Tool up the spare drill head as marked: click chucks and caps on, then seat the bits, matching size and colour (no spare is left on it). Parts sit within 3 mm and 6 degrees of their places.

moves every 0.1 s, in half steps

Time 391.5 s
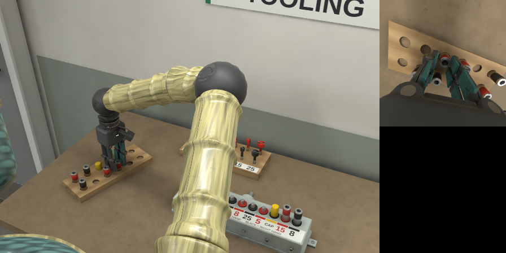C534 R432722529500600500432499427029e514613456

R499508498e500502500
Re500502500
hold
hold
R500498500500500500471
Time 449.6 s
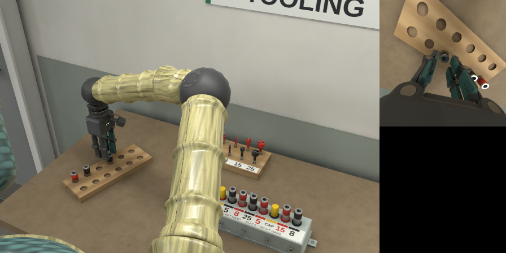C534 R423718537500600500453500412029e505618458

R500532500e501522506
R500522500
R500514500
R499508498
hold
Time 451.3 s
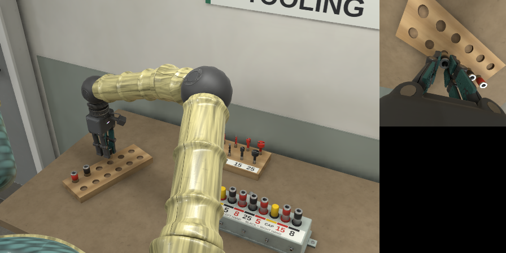C534 R424713536500600500453500412019e507616458

R563450464e571458473
R582468453e588460466
R591478447e593468464
R593484444e595472458
R593486444e594474455
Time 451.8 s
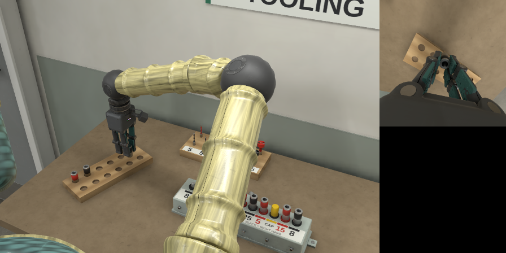C534 R445705524500600501453501412019e530606448

R593486444e592478451
R592484445e590484450
R593486444
R593486444
R594484446e587494438
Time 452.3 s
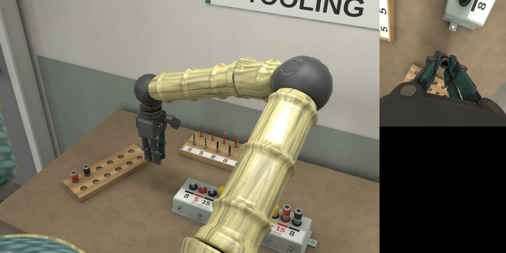C534 R470701510499600501453500412019e555601434

R594484446e588500436
R593486444e584504433
R592486445e583508429
R592484445
R591486447
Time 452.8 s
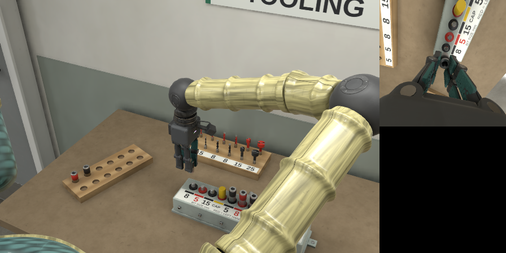C534 R495697495500600501453500412019e578602414

R576498454
R558512464
R533520481e527522477
R514522492
R502516499
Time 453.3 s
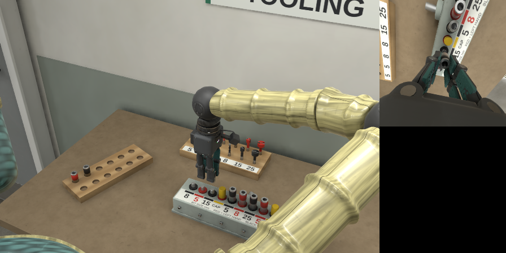C534 R509700487500600500453500412019e588607404

hold
R497502499
hold
R500500500
hold
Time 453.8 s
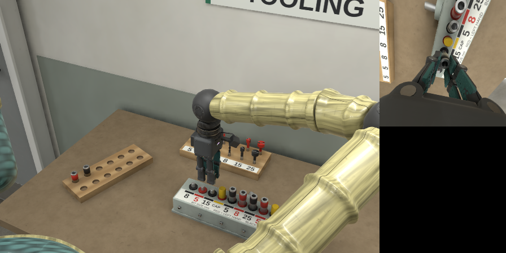C534 R509701487500600500452500412019e588607404

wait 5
R497498499
hold
hold
hold
R498508501
R497518499
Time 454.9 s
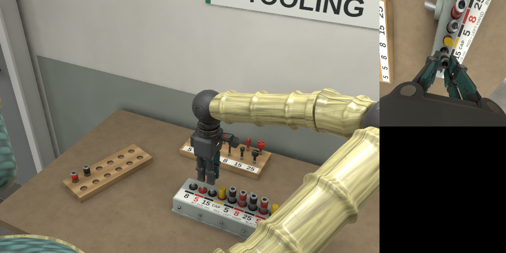C534 R509702487500600500452500412019e588607405

R499528498
R500530500
R500530500
R497528499
R497528499
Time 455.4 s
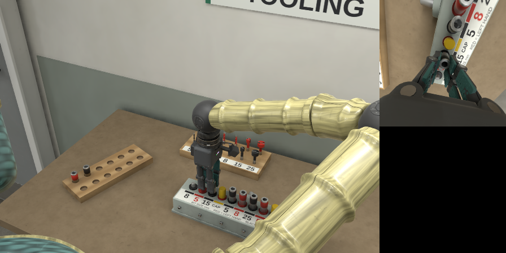C534 R509710487500600500452500412019e587609407

R498528501e503516507
R498528501
R498534501
hold
hold
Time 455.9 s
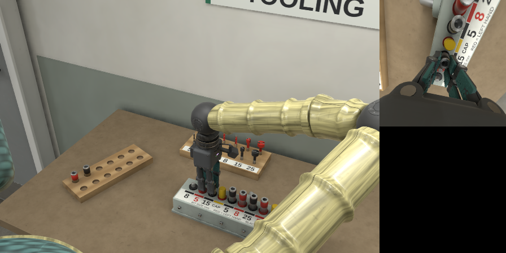C534 R509711487502600500453501412019e587609408

R498534501500500504500
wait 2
R498516501
R498498501
R498496501
hold
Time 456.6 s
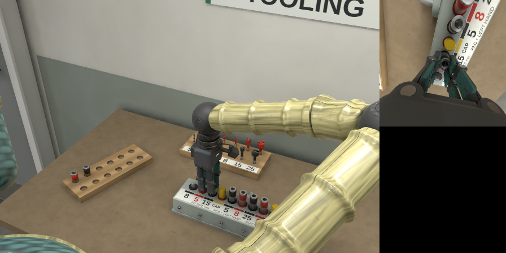C534 R509711487500600500453500412019e587610407

R496494502
hold
hold
R496496502500500500510
hold
hold
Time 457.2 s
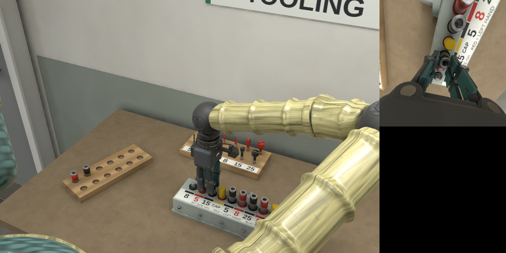C534 R509710487500600500453500412029e587609407

hold
R499492498
R499482498
R494466501e503494492
R485448505
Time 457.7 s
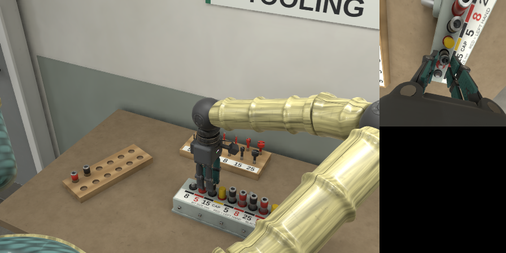C534 R508706487500600500453500412029e588608406

R463450510500502500500
R433470516
R409490522500502500500e438476558
R397502525500504500500e428480566
R396508526500504500500e423484568
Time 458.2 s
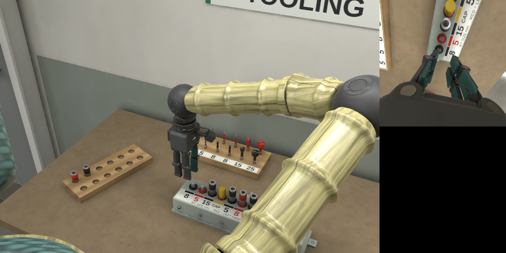C534 R490699492500600500451500413029e575601417

R396508526500504500500e419484566
R393510525501504502500e419492564
R394510527501504502500e417494560
R396510526501504502500e414496557
R396508526502504499500e412498554
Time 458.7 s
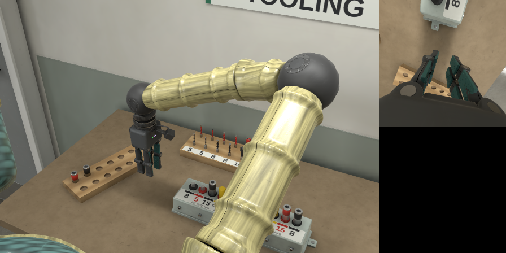C534 R462702499500600499448499415029e552599434

R396508526502504499500e410502550
R396510526501504502500e411504545
R396508526501504502500e412508543
R396508526e408510540
R396508526503504501500e407512536
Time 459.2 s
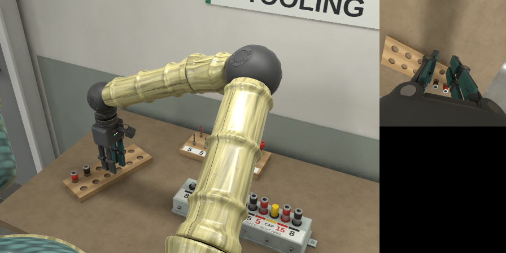C534 R436704505500600499445500417029e527600446

R394508527e408516534
R396508526501504502500e404518531
R398510527500504500500e405522526
R406514524502504499500e412526523
R419522520
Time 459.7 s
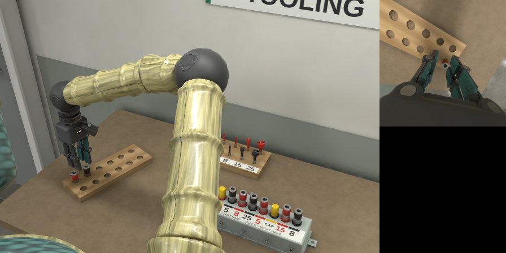C534 R406707513501600499442500419029e501606454

R447528514501502502500
R477528508
R494520502
R502510499
R502504499
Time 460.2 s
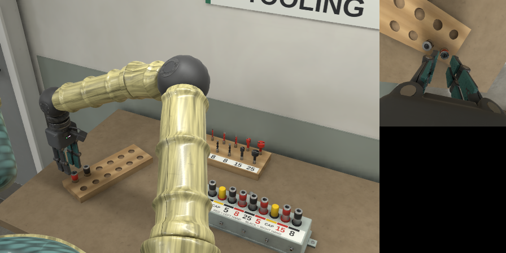C534 R398713515500600499441499419029e493610457

hold
hold
hold
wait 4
R502500499
hold
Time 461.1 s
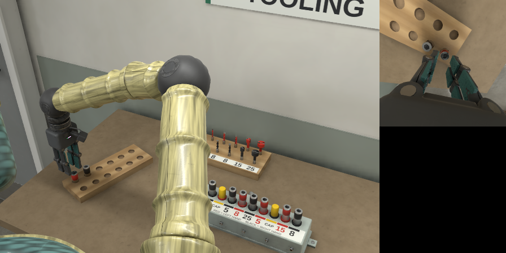C534 R399713515500600500441500419029e494610457

hold
hold
R499508498
R501516497
R501530497e502518506
R499538498e499522507
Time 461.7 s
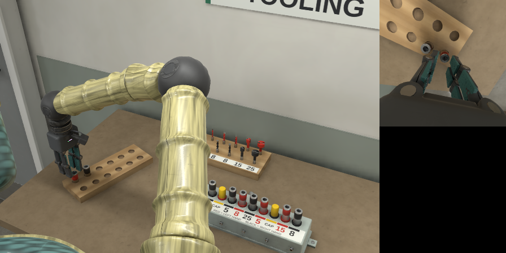C534 R399716514500600500441500419029e494612457

R499534498e496518506
R500520500e497510503
R500512500e499508503
R500508500
hold
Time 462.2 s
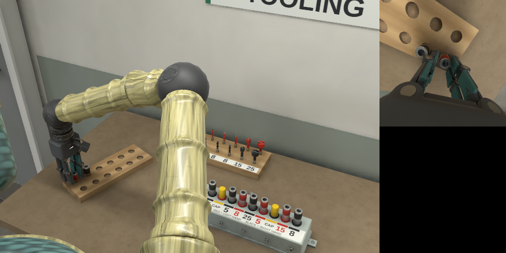C534 R399723514500600500441500419029e493615458

hold
R499500498500500500471
hold
hold
hold
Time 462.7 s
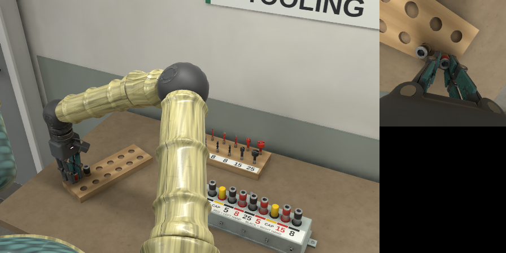C534 R399723514500600500441500419019e493615458

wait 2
R500488500
R500472500
R506446498
R517428495e526460484
R547434488500498500500e556462482
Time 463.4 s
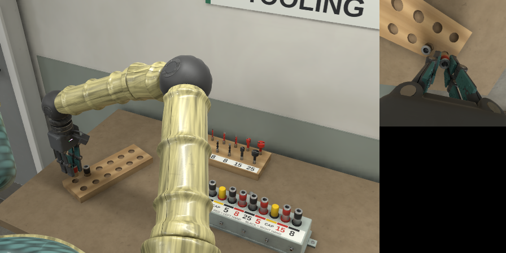C534 R400713514500600500441500419019e496609456

R579454481500496500500e580464478
R602472478e595468474
R608480477499496498500e598474470
R609484474499496498500e599480468
R609486474497496499500e600484465
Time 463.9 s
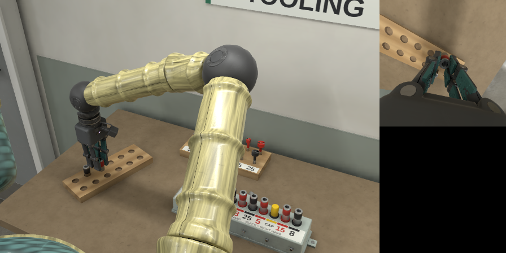C534 R426705508500600501444501417019e521601449

R611486474497496499500e599488461
R611486475498496501500e596488456
R611486474500496500500e597492451
R609484474499494498500e594496450
R609486474e591500447
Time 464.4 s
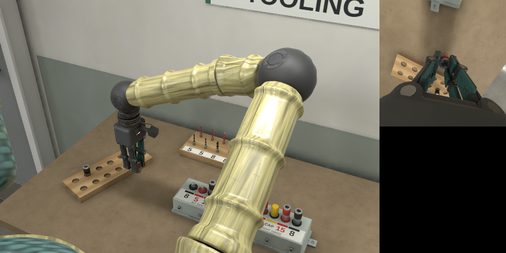C534 R456701501499600501447500415019e547598436

R611486475497496499500e591502443
R611486474499496498500e589506439
R609484474499496498500e588508436
R609486474499496498500e582512434
R607488475497496499500e580516433
